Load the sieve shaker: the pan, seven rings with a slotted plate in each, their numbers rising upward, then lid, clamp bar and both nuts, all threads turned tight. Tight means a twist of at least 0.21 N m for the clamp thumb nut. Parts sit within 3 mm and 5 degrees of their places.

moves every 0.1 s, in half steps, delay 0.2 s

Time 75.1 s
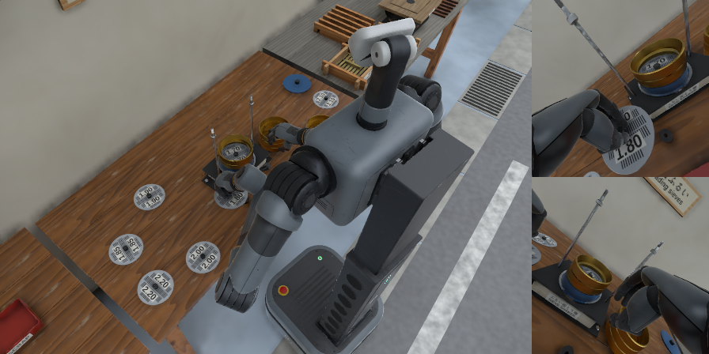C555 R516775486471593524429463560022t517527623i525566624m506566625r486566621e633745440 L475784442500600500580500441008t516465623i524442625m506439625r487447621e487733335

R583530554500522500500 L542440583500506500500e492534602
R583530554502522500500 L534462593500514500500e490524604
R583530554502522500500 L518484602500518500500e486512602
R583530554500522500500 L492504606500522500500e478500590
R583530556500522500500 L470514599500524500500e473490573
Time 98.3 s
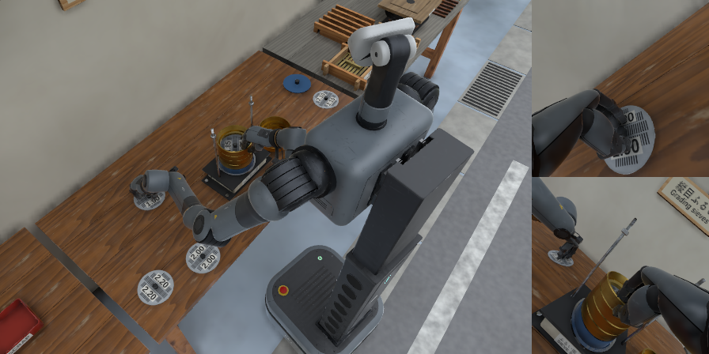C555 R488771477467592520419461544000t517540623i524555625m506553624r486558621e613750453 L393813455500600500584501445027t516475624i525432625m506432625r486432621e469734377

Rt500499499i500502499m500502499r500502500 Lt500495500i499506500m500506500r500505500
Rt500498500i500502500m500503500r500503500 L500504500t501494499i499506499m500501499r500505500
Rt500491500i501508500m500509500r499508500 Lt500497500i499507499r500505500
Rt500488501i501509500m500509501 Lt501494499i500504499m500503499r501508500
Rt500491501i501506500r500504500 Lt502488496i499507497m500507498
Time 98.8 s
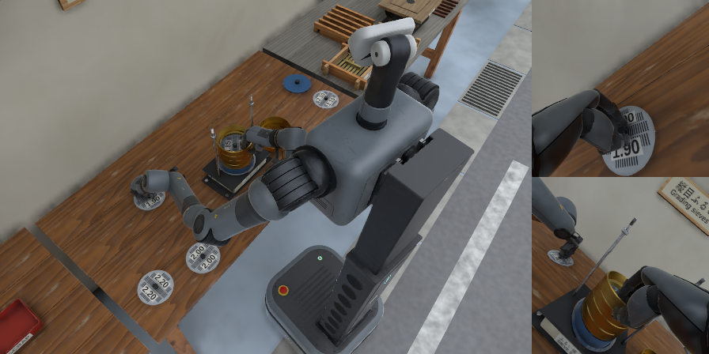C555 R488771477467592520419461544004t517537623i525559625m506556624r486561621e613750453 L393813455499600501584501445012t516468624i525441625m506439626r486440621e469734377

Rt500496500i500502500m500503500r500499500 Lt503481493i499511495m500509497
Rr500498500 Lt503480493
Rt500501500m500501500r500499500 L500502498m500508497
L500494498
L500486498t502484494i499508497
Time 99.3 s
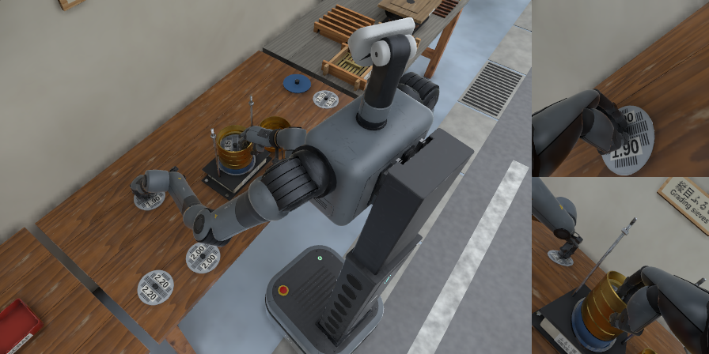C555 R488771477467592520419461544022t517527623i525566625m506565624r486566621e613750453 L394813455500600500584501445008t516466623i524443624m506439625r487448621e469734377

L500472500t502487496i499507498m500507498
L500464500
L500474500m500508497
Lt502484495i499509497
Lt502482493i499510496
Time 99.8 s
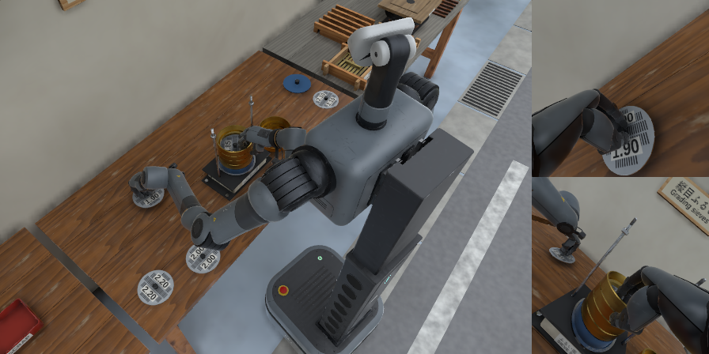C555 R488771477467592520419461544021t517528624i525566625m506566625r486566621e613750453 L394807455500600501584501445009t516466623i524443625m506439626r487448621e469733374

Lt502481493m500509496
R500496500 L502496502
R502480500 L510480508
R504462500 L520462516500502500500
R516456498 L533440529500504500500
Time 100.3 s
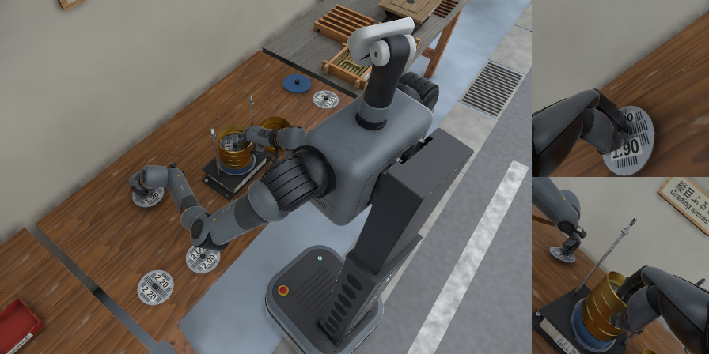C555 R488770477467592520419461544021t517528624i525566625m506566625r486566621e613750453 L394806455500600500584500445008t516466623i524444624m506440625r487448621e468733373

R532460499500502500500 L543422537500506500500
R556480505500506500500 L547412541498506500500
R572500515500508500500e566486493 L549412541498504500500e486488498
R569522537500508500500 L551412543500504498500
R559538557500510498500 L551414545500506498500
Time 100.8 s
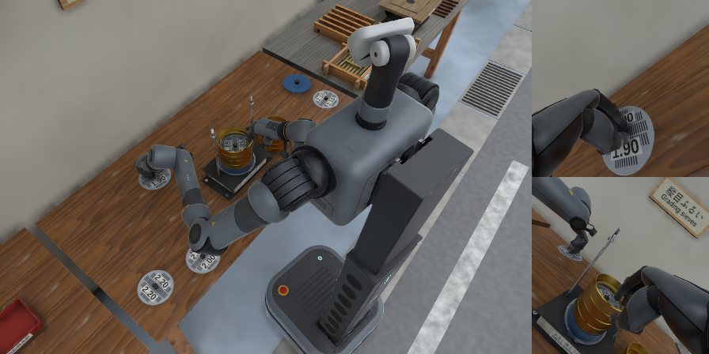C555 R498762477467592520421461547021t517528624i525566625m506566625r486566621e618750452 L404787464499600500582501442008t516466623i524444624m506440625r487448621e468732370

R551546567498512498500 L555418547500506500500
R547550571498512500500 L561422547500506500500
R545550573500510500500 L567430545500508498500
R545550573500512500500 L573436545500508498500
R543550573500512500500 L581446548500508500500
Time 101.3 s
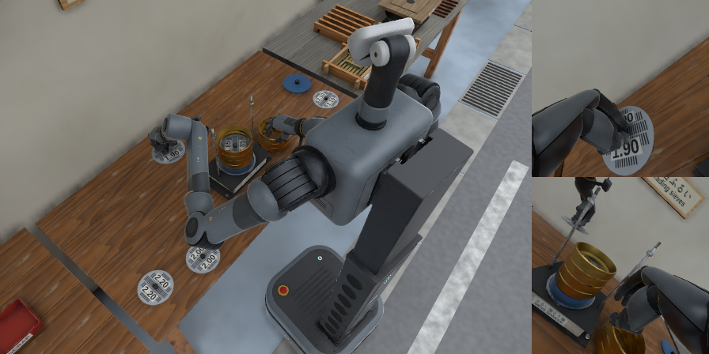C555 R513773494469593522425462555021t517528624i525566625m506566625r486566621e633745452 L420765476499600500578501438008t516466623i524444624m506440625r487448621e465730373

R541548569500510500500 L587458548498508500500e501500538
R533540557500508500500 L593470544498508498500e507502538
R523528542500506500500 L595480540500508498500e513508536
R514514524500504500500 L599494534500510500500e519512530
R506506508 L604506524500510500500e524516524
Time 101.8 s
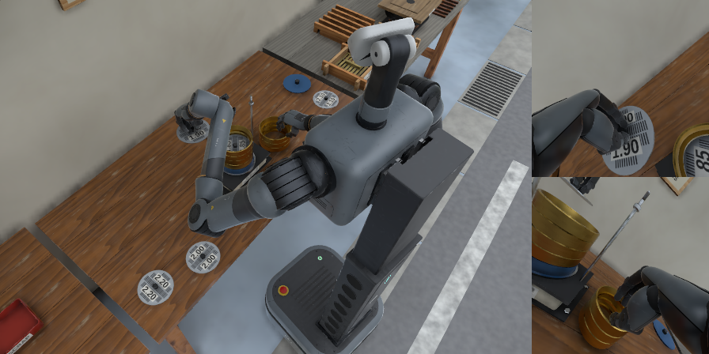C555 R523785512471593525430462561021t517528624i525566625m506566625r486566621e637743452 L444753488500600500574500432008t516466623i524444624m506440625r487448621e466731383

L602518506500510500500
L596528490500510500500
L576528481500506498500
L556524479500504498500
L530514487
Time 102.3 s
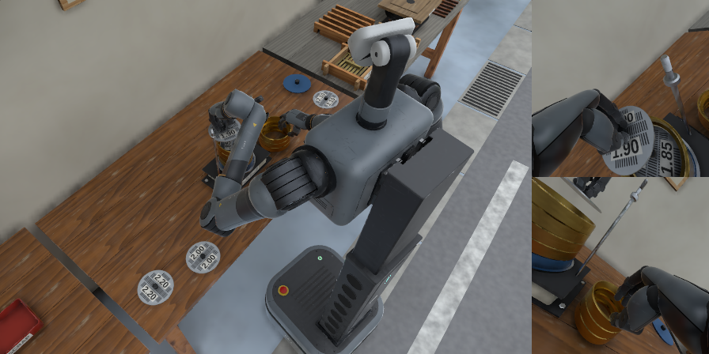C555 R525787514472593525431462562021t517528624i525566625m506566625r486566621e637742453 L468757491499600500568501426008t516466623i524444624m506440625r487448621e473736386

L510504494500502500500
L502502498
hold
hold
hold
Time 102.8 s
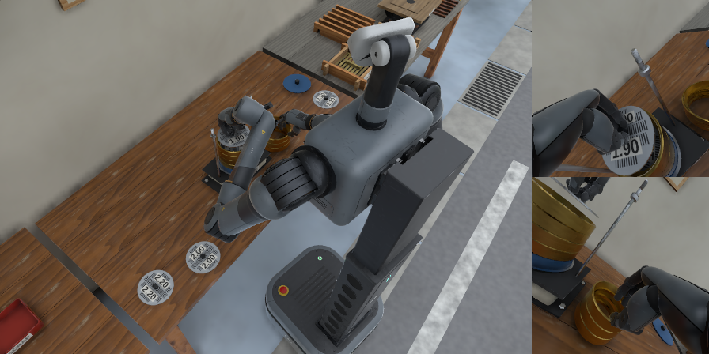C555 R524787514472593525431462562021t517528624i525566625m506566625r486566621e637742453 L476760488500600500566501425008t516466623i524444624m506440625r487448621e476738383

R498516496 L502512500
R494534494 L502526500
R496546496 L502532500
R498546498e482510484 L500530500
R500532498e490506490 L500530500
R500514500e494502496 L500528500
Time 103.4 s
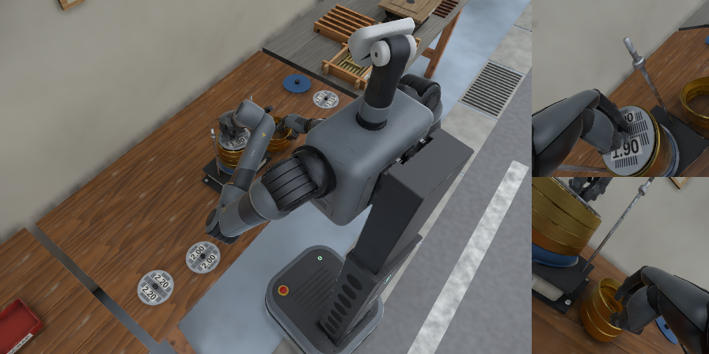C555 R524792513472593525431462562021t517528624i525566625m506566625r486566621e634744449 L477764488500600500566500425008t516466623i524444624m506440625r487448621e477739382

R502504500e498500498 L500518500
L500510500
hold
hold
hold
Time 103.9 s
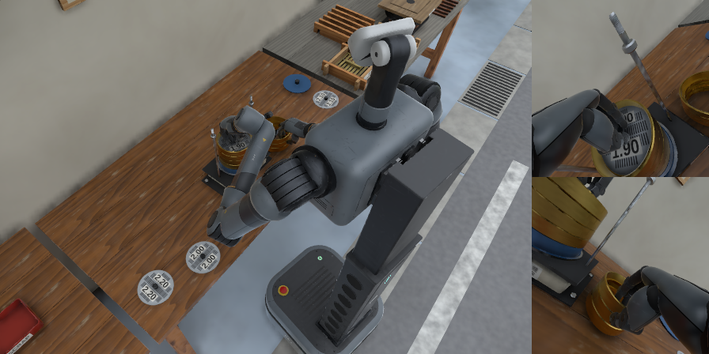C555 R524797513472593525431462562021t517528624i525566625m506566625r486566621e633745448 L477771488499600500566501425008t516466623i524444624m506440625r487448621e478740381

R500502500t500505500i499495500m500495500r500495500 L500502500t502490497i500504498m500505498
R502502500 L500500500t500499500i500500501m500501500
R502502502t500505500i499494500m500495500r500495500 Lt500501500i500499500m500499500r500499500
Rt500505500i499494500m500495500r500495500 Lt500502500i500499500m500498500r500498500
Rt500504500i499494500m500495500r500495500 Li500498499m500498499r500497500
Rt500505500i499494500m500495500r500495500 Lt500502500i500497500m500497500r500496500
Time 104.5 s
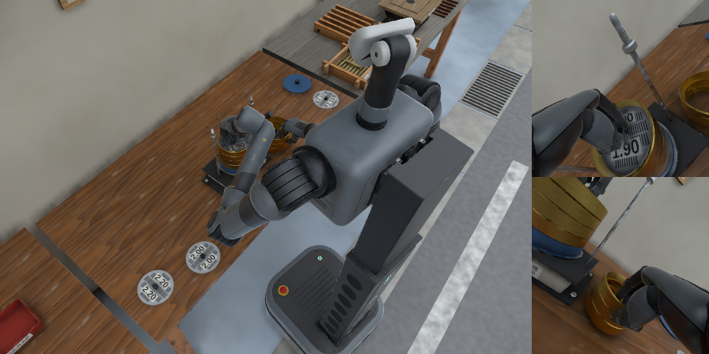C555 R524798513472593525431462562011t517533624i525561625m506561625r486561621e633745448 L477770488500600500566501425011t516468624i524443625m506439625r487448621e478740381

Rt500505500i499494500m500495500r500500499 L500500498t500508500i501489500m500492500r499489500
Rt499500500m500495500r500501499 Lt501510500i501489500m500493500
Rt500508498i500494498m500498499r500497499 Lt501509500i501492500m500496500r499491500
Rt502522491i499486494m500496497r500497499 Li500498500r499493500
Rt505533483i498481490m500493495r500496499 Lt500499500
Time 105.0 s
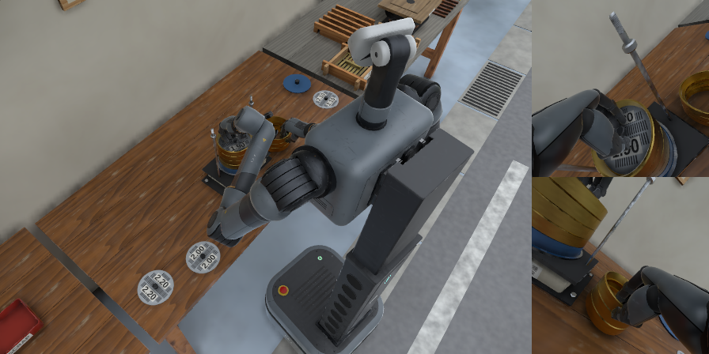C555 R524798513472593525431462562002t517536624i524556626m506554625r486560621e633745448 L477771488500600500566500425025t516474623i525434624m506432625r486438621e478740381

Rt504527488i499484493m500495497r500496499
R498490500t504526488i499483492m500493497r500496498 Lm500501500
R498482500t504525489i499482492r500495498 Lt500498500
R500470500
R500464500m500494497
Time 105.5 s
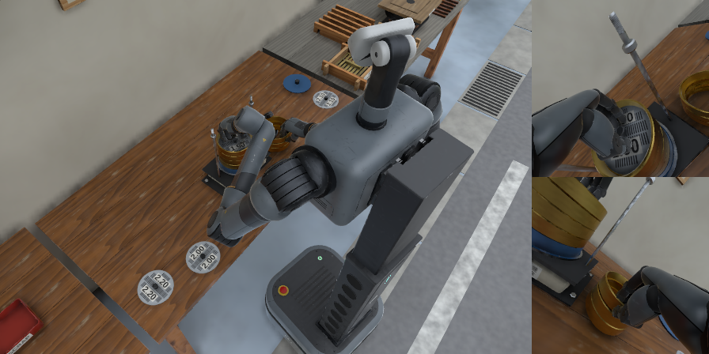C555 R524797513472593525431462562000t517539623i524555625m506553624r486559621e633745448 L477771488500600500566500425029t517476624i525432624m506431625r485431621e478740381

R500474500t504527488i498481492m500493497
R500490500t504531485i498479490m500492496
Rt505534483i498477489r500495498
R500498500502500500500t506535481i498476488m500491495
Rr500494498
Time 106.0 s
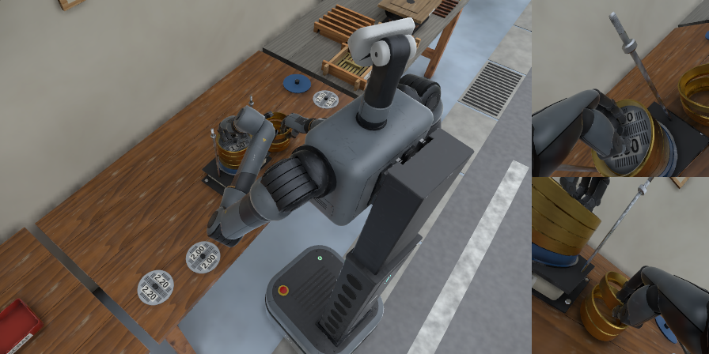C555 R524791513472593525431463562000t517539623i524555625m506553624r486559621e635744451 L477771488500600500566500425027t517476624i525432624m506432625r485431621e478740381

hold
L500496500
L500478500
L502460496e490492506
L512452482500496500500e494496500
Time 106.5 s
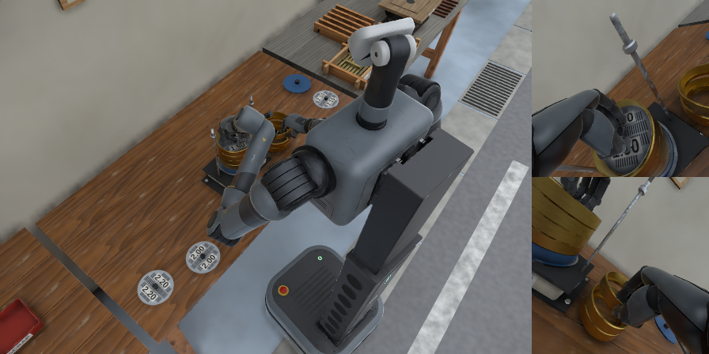C555 R524791513472593525431463562000t517539623i524555625m506553624r486558621e635744451 L477770488500600500566500425027t517475624i525432624m506432625r485431621e478740381

L523456464500490500500e504504490
L531470439500482500500e515512470
L534488415498476500500e523516448
L522508402498472498500e527516431
R500496496 L500524402500470498500e526508418
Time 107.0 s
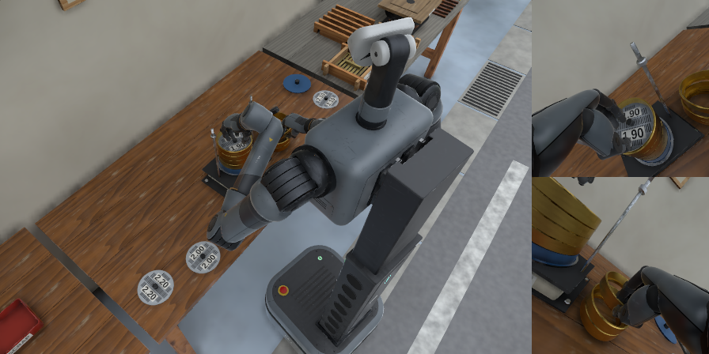C555 R524791513472593525431463562000t517539623i524555625m506553624r486558621e635744451 L482759478499600501573501432027t517475624i525432624m506432625r485431621e478740378

R498484482500508500500 L478544412498472500500e520498412
R497468462500516500500 L460556421498476500500e516490414
R495452440502524500500e483508426 L453560425500480500500e514482414
R494438422502530500500e474506407 L453562425500484500500e512476416
R490428416502534502500e466502407 L455560423498486500500e512470420
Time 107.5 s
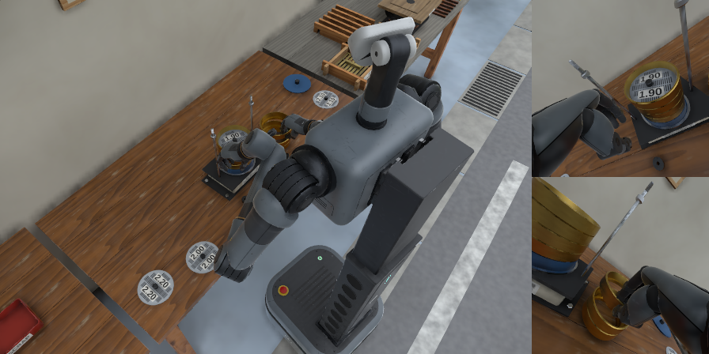C555 R524787508475593527436463568000t517539623i524555625m506553624r486558621e634744445 L477769454500600501588500452027t517475624i525432624m506432625r485431621e484741356

R486426416502534502500e469502447 L458558421498488500500e514464422
R482426420502528500500e472508493 L460552419500490502500e514456422
R476428422502522500500e466516523 L464550417500492502500
R468434421e457522541 L466548413500492500500
R457440423500500500500t506534482i498475487m500492496r500493497e451522555 L466546411500492500500
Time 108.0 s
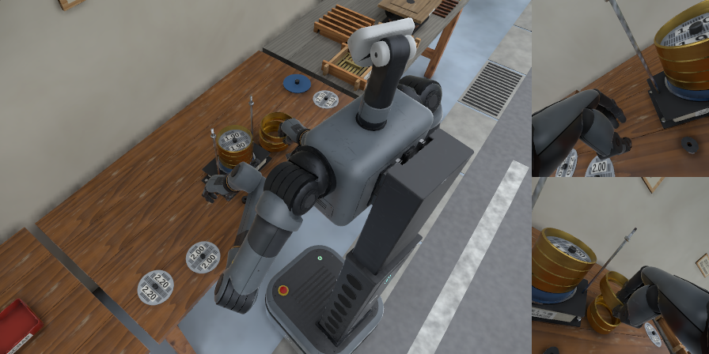C555 R520768486483593534458462583000t517539623i524555625m506553624r486558621e627745429 L465785432500600500593500462027t517475624i525432624m506432625r485431621e487732334

R453454435500484500500e453518567 L466544409500494500500
R449470449500472498500e463512557 L468544409500494500500
R451482467500466498500e471508541 L470544411500492502500
R450490483500464500500e481504534 L470540415500492502500
R450498497500462500500e487502528 L475534428
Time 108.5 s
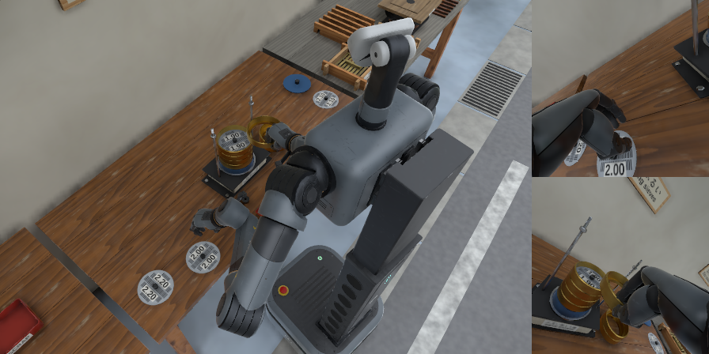C555 R508755468480593532450462578000t517539623i524555625m506553624r486558621e616750443 L456798408500600500595500468027t517475624i525432624m506432625r485431621e490717317

R450502511500462500500e489500530 L481526446500496500500
R451506529500462500500 L489514472
R451510541500464502500 L496504490
R459510543500470502500
R471508537500478500500
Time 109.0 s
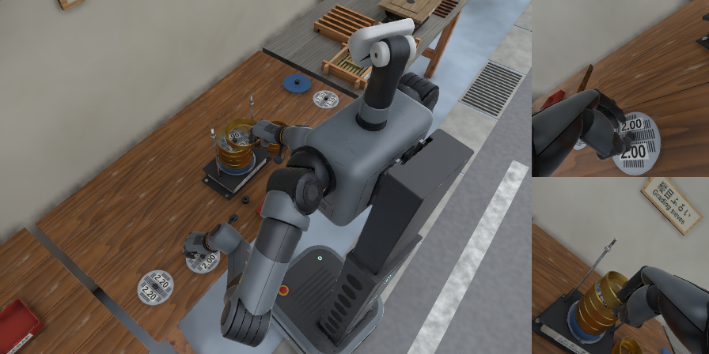C555 R494756471471593523426463556000t517539623i524555625m506553624r486557621e611751452 L450804393500600501596500472027t517475624i525432624m506432625r485431621e494710311

R484502524500488502500
R494500510
hold
L500500500
hold
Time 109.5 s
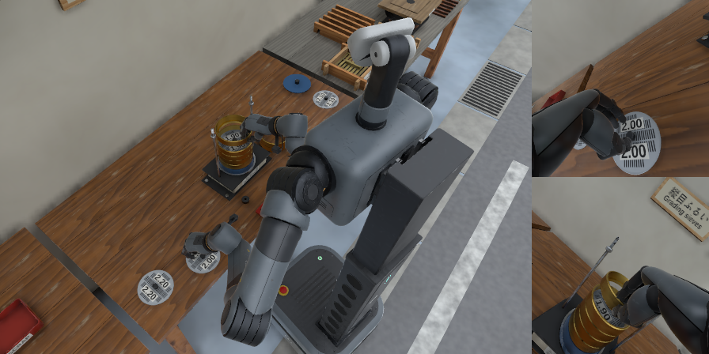C555 R488757477467593518419462545000t517539623i524555625m506553624r486557621e610750462 L450804393500600501596500472027t517475624i525432624m506432625r485431621e494710311

hold
R500506498500498500500 L500514500
R498514498 L500530500
R500516498500500498500 L500536500
R500516498i498474487m500493497 L500534500
R500520498 L500522500
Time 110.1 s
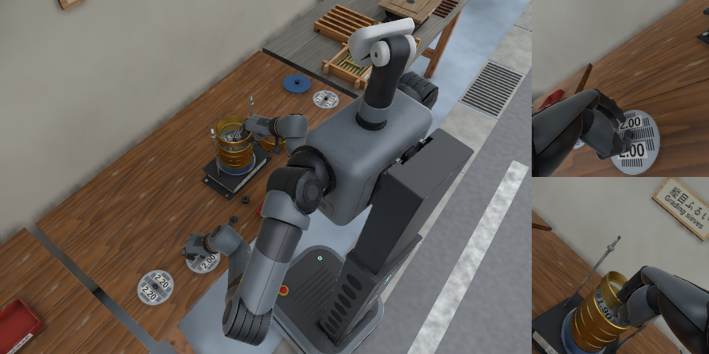C555 R488758477467593518419462545000t517539623i524555625m506553624r486557621e610750462 L450807393500600500596500472027t517475624i525432624m506432625r485431621e495712312

R500522498 L500508500
R502516500
R502506500
hold
R500504500
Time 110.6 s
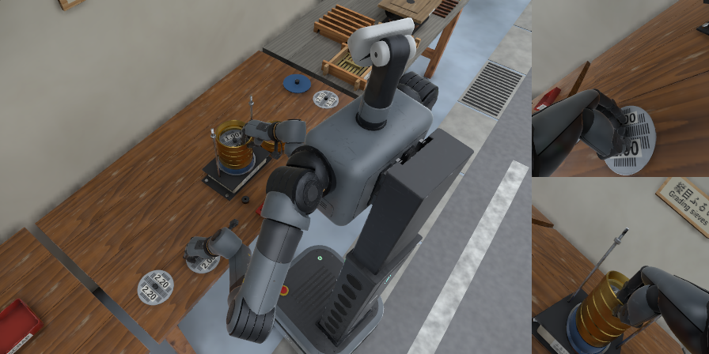C555 R488764476468593518418463545000t517539623i524555625m506552624r486557621e611750461 L450813393500600501596500472027t517475624i525432624m506432625r485431621e496716313

hold
L500500500
Rt504526488i498480490m500495497r500496498 L500502500t500497500i500502500m500503500r500503500
Rt501509497i499493497m500498499r500498499 L500504500t500495500i500504500m500505500r500505500
R500502500t500499500i500501500m500501500r500501500 L500506500m500505500
Rt500499500i500501500m500501500r500501500 Lt500496500i500504500m500505500r500505500
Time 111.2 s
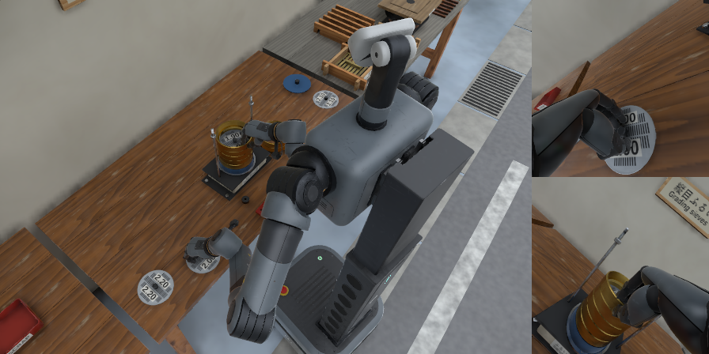C555 R488764476468593518419463545000t517539623i524555625m506553624r486557620e611750461 L450813393500600501596500472026t517475623i525432624m506432625r485431621e496716313

Rt500498500i500501500m500502500r500502500 Lt500495500i500504500m500505500r500505500
Rt500498500i500501500m500502500r500502500 Li500504500m500505500r500505500
Rt500494500i501506499m500506500r499506500 Lt500494500i500504500m500500499r500505500
Rt500488500i501513499m500511500r499510500 Lt500494499i500504500r500505500
Rt500491500i501509499r499507500 Lt500494499i500504500r500505500
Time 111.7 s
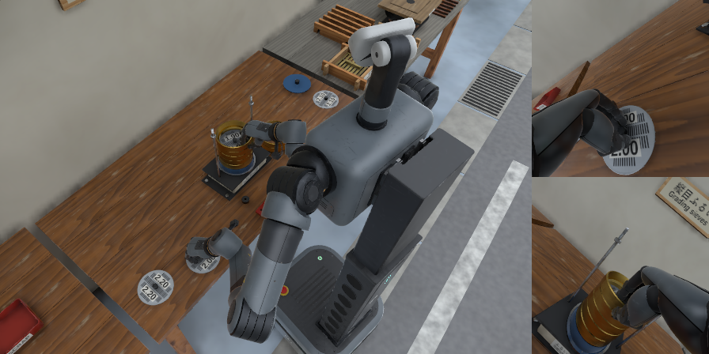C555 R488764476468593518419463545003t517537623i524558626m506555624r486560621e611750461 L450813393500600501596500472015t516470624i525438624m506439625r486439621e496716314

R500498502500500498500t500495500i500504500r500503500 Lt501498499i500501500m500501500r500503500
Ri500499500r500498500 Lt501491497i500504498m500504499r500501500
R498500500500500500500 Lt502484495i499508497m500506498
L500502498t503480493i499510496m500507498
L500496498
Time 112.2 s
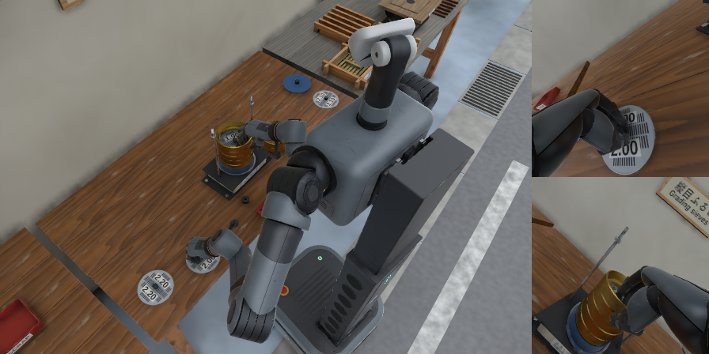C555 R488764477469593518418464545023t517527623i525567625m506566624r486568621e611750461 L450813393500600501596500472012t516468624i525440625m506438625r487445621e496716314

L498486500
L500472500t502486495i499508497
L500464500t501489497i499507498m500505498e488474490
L500476500
L500492500t502487496
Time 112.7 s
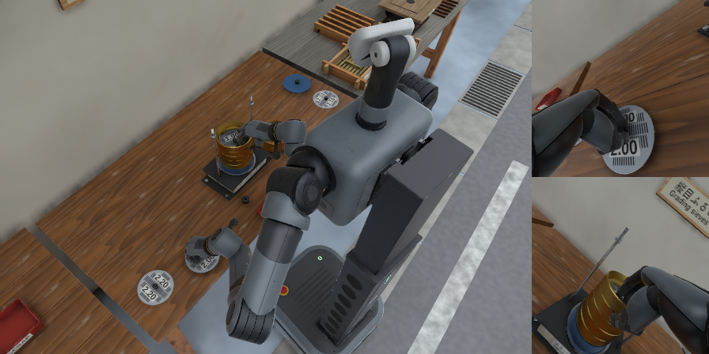C555 R488764476468593518418464545022t517527623i525566625m506566624r486566621e611750461 L450810393500600501596500472009t517465623i525441624m506438625r487445621e496714312

Lt502485495i499508497m500506497
Lt502483494i499509496m500507497
R500496500 L502498504t503482494i499510496
R502478500 L506488518500496500500
R504458502 L511474536500494500500
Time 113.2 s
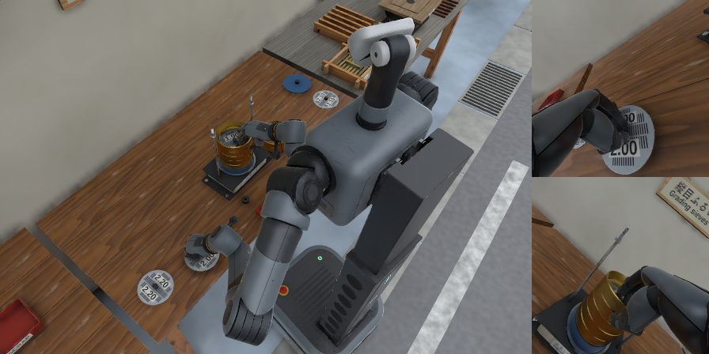C555 R488764476468593518418464545022t517527623i525566625m506566624r486566621e611750461 L450807393500600501596500472009t516465623i525441624m506439625r487445621e495712312

R518452506500504500500 L517460556498490500500
R534460513500508500500e516496504 L523450574498488500500
R549484531500512500500 L524444582500486500500
R559512551500514500500 L526442585500486500500e491558554
R559536561500512500500 L528440585500486500500e489560564
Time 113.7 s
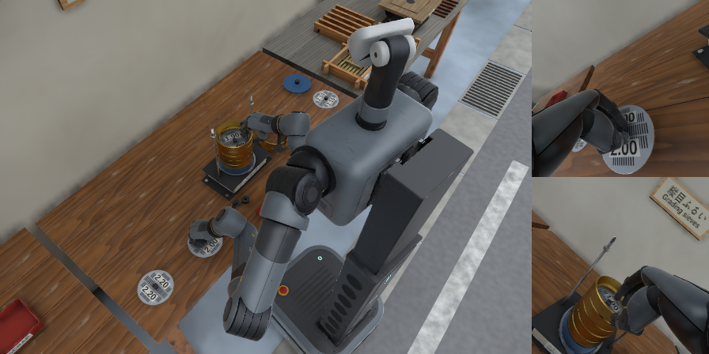C555 R491756477469593519419463546022t517527623i525566625m506566624r486566621e612749462 L453801402500600500598500478009t516465623i525442624m506438625r487445621e494719316

R555552565500510500500 L528438583500486500500e491562572
R553566563500510500500 L528436581500488500500
R551574559500510502500 L530434579498490500500
R549576557502508502500 L533432573498492498500
R547578555502506500500 L535430569500492498500
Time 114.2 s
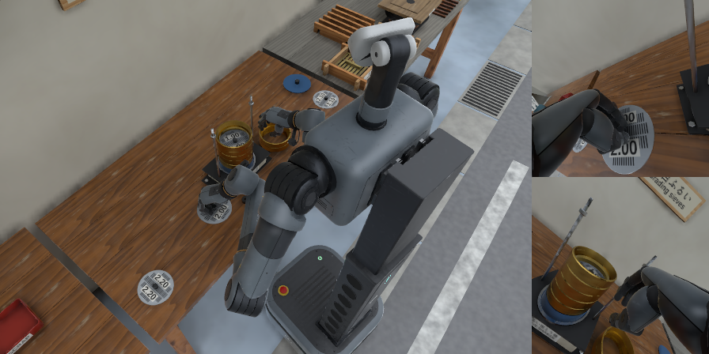C555 R507765494471593522425464556022t517527623i525566625m506566624r486566621e628745461 L462783427499600501600501492009t516465623i525442624m506438625r487445621e492735334

R545578553500506500500 L539428565500496500500e490530592
R543574549500506500500 L543426561500502500500e500526592
R535562541500506500500 L545426557500508500500e564538595
R525546531 L547430553500514500500e610540596
R518526516 L547444553500522500500e578522580
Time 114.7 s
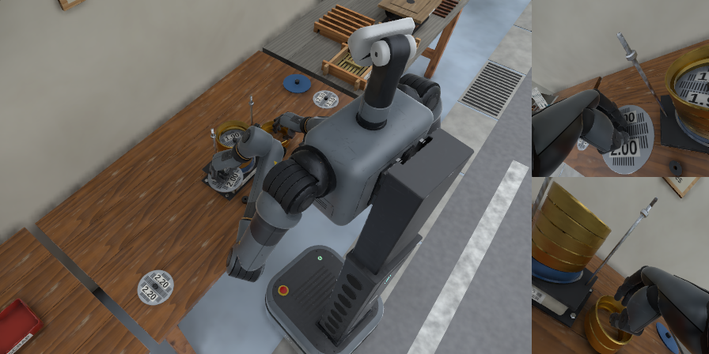C555 R520786509472593524429463560022t517527623i525566625m506566624r486566621e636742456 L472763446500600500600500497009t516465623i525442624m506438625r487445621e492746360

R508510506502502500500 L541458559500530502500e523504558
R500502502 L527476561500536500500e491496544
L515488558500536500500
L507498556500536500500
L501502556502536500500
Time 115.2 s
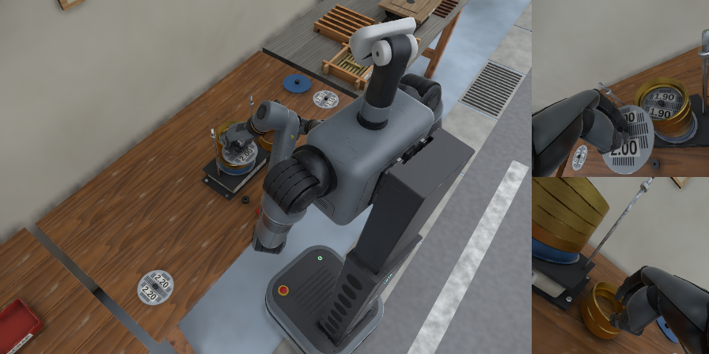C555 R524793513472593525431462562022t517527623i525566625m506566624r486566621e636743454 L484749462500600500596500474009t516465623i525442624m506438625r487445621e506750380

L491506556502536500500e466490511
L481512554502536500500e444484507
L471516551502534498500e442484505
L467516549502534498500e456486505
L473514541502528500500
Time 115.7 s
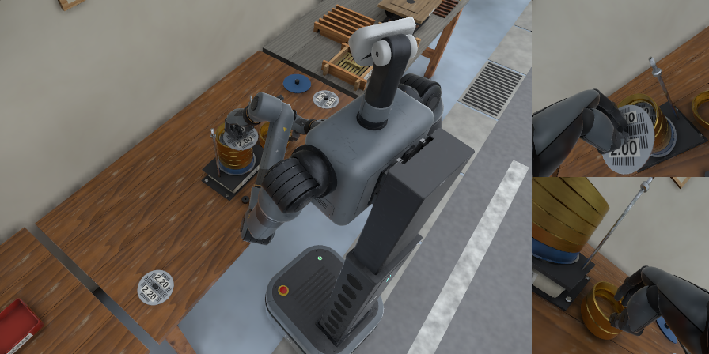C555 R524793513472593526431462562022t517527623i525566625m506566624r486566621e636743454 L483750477499600499582500443009t516465623i525442624m506438625r487445621e497748385

L479510530502520500500
L488508516502512500500
L492504506502506500500
hold
hold
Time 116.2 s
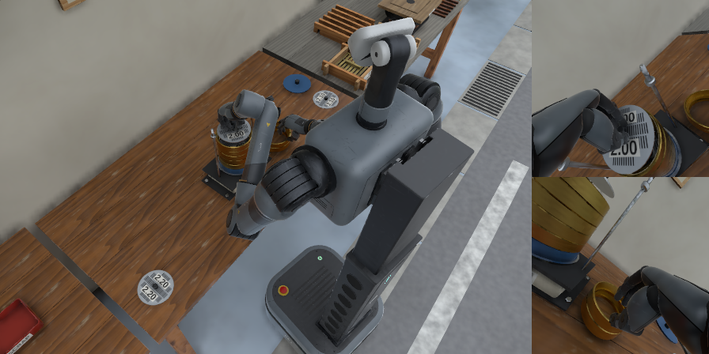C555 R524793513472593525431462562022t517527623i525566625m506566624r486566621e636743454 L477754487500600500567500425009t516465623i525442624m506438625r487445621e489745387

L502500500500500500500
hold
R500502500 L500500500
R500516498 L500510500
R498532498 L502524498
